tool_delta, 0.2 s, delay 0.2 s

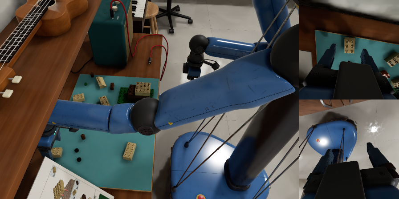R 200 769 761, 0 100 0, 8 0 100, 94. L -341 749 415, -14 99 1, 8 0 100, 70. Base. Camera 1510, 1 76 65, 100 -1 0

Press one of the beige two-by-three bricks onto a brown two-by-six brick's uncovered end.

L500501504501500493475 B500500500
